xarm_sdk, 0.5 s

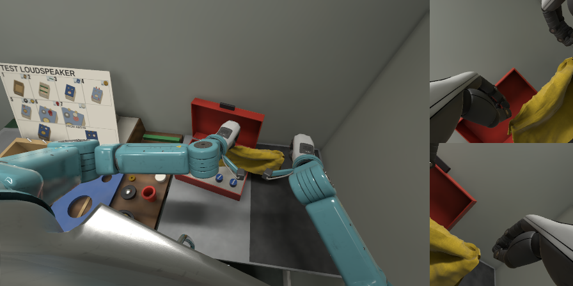R 514 -57 223, 41 2 -91, 91 5 41, 0, tips 15 48 122, 22 54 125, 4 57 125. L 482 132 223, 41 1 -91, -91 -1 -41, 0, tips 17 -43 123, 21 -56 124, 4 -49 125. Base. Head 24 53. Camera 105 30 720, 56 24 -79, 40 -92 0
right.set_servo_cartesian([513.5, -57.0, 223.4, 155.8, 0.1, 93.2])
right.set_gripper_position(0)
right.move_thumb(14.9, 47.6, 122.2)
right.move_index(21.7, 54.2, 125.0)
right.move_middle(3.6, 56.6, 124.8)
left.set_servo_cartesian([482.2, 132.5, 223.3, -156.1, 0.0, -89.1])
left.set_gripper_position(0)
left.move_thumb(17.1, -42.5, 123.1)
left.move_index(21.2, -55.6, 124.2)
left.move_middle(4.0, -49.4, 125.1)
base.move(0.0, 0.0, 0.0)
head.move(23.6, 52.6)

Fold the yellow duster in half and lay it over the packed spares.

right.set_servo_cartesian([527.8, 60.4, 223.4, 151.2, -0.1, 96.4])
right.move_thumb(17.4, 58.3, 117.6)
right.move_index(20.5, 44.8, 121.3)
right.move_middle(4.1, 52.2, 122.9)
left.set_servo_cartesian([511.6, 250.3, 222.0, -151.7, -0.1, -91.9])
left.move_thumb(17.1, -55.1, 118.1)
left.move_index(20.5, -47.9, 121.2)
left.move_middle(4.8, -45.0, 122.8)
base.move(0.0, 0.1, 0.0)
head.move(23.6, 52.7)
